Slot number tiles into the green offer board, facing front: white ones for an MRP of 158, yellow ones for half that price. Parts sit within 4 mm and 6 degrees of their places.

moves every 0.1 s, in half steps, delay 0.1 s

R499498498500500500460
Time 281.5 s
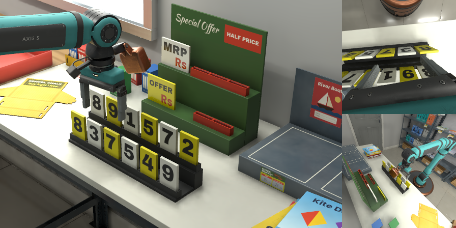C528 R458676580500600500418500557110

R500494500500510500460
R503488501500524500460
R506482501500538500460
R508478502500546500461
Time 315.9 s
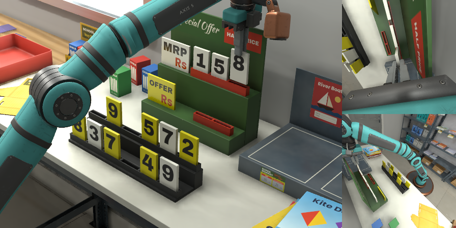C528 R548642603502600503568497574007

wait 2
R497500499
R497504499
R497508499
R497510499
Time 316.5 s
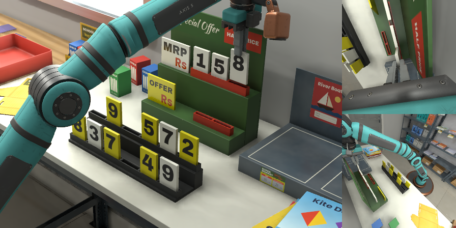C528 R548643603502600503568496574007

R496512498
R497512499
R497512499501500497500
R497512499504500495500
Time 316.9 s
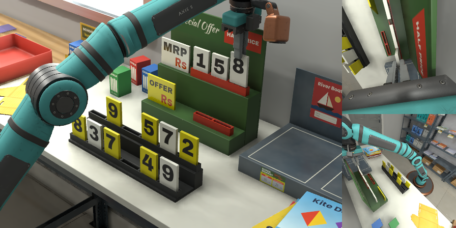C528 R548645602502600503568497574007

R497510499509500492500
R497510499512500489500
R497512499512500489500
R498512501509500492500
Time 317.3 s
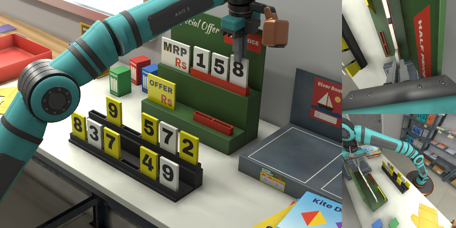C528 R548647602506600506567491573007

R498514501506500494500
R498512501
R498510501
hold
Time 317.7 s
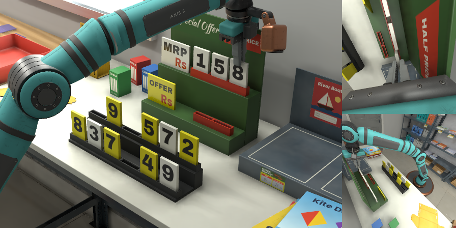C528 R548650603508599509567488573008

hold
hold
R497500499502500499519
hold
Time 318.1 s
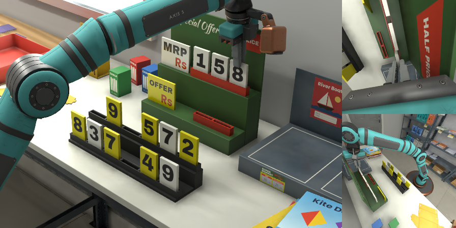C528 R548650603508599509567488573008

hold
hold
R496492498
R489472495
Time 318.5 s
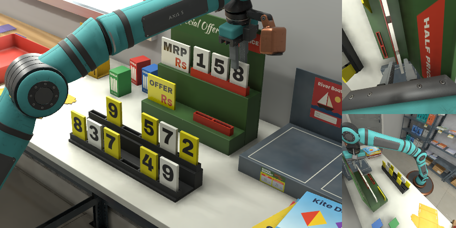C528 R548651603509599510567487573027

R479446490
R444444475498500501500
R408458460497500502500
R376490448495500503500
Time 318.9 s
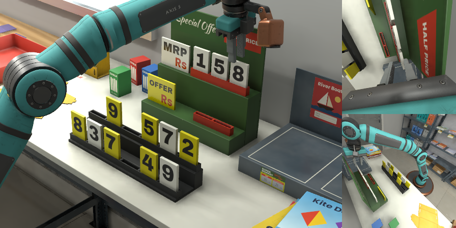C528 R544645601508599509567487573027

R361510444495500503500
R357526444495500503500
R357532444495500503500
R354534444495500503500
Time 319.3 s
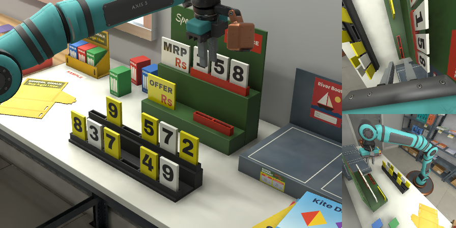C528 R524646593507600507567490573027

R354534444495500503500
R354534444496500505500
R356534443496500505500
R356534443496500505500
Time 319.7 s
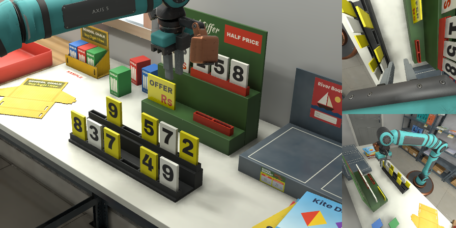C528 R502652585505600505568493573027

R356534443495500503500
R360542445495500503500
R365554446493500504500
R382578454
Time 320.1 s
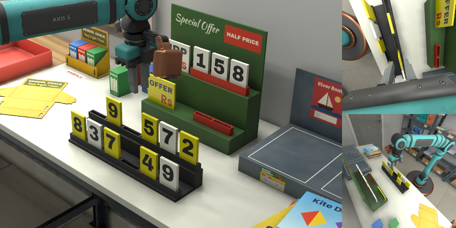C528 R480658576503600503568496573027

R405598462496500505500
R436606476
R461598485498500504500
R481570493
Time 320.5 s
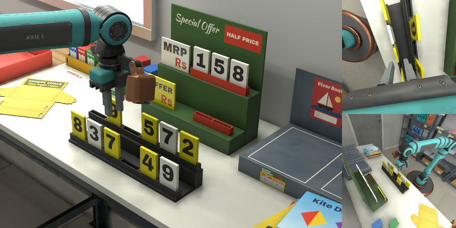C528 R465673571501600501568499573027

R492540496
R496516498
hold
hold
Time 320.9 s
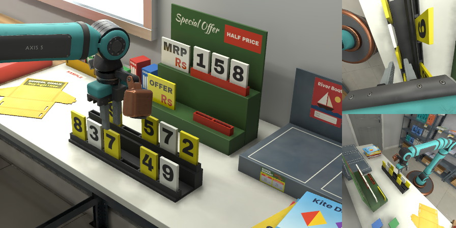C528 R464680570500600500568500573027

hold
hold
hold
R502498499
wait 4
